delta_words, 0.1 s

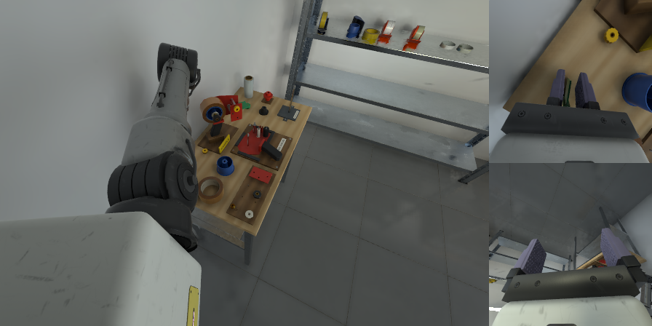R 447 365 -206, 6 99 10, -97 8 -23, 94. L -262 730 521, -3 81 59, 100 0 6, 21. Base. Head 86 54. Camera 788, 0 81 58, 100 0 0

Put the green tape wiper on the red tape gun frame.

L right 0 close 21 B500500500
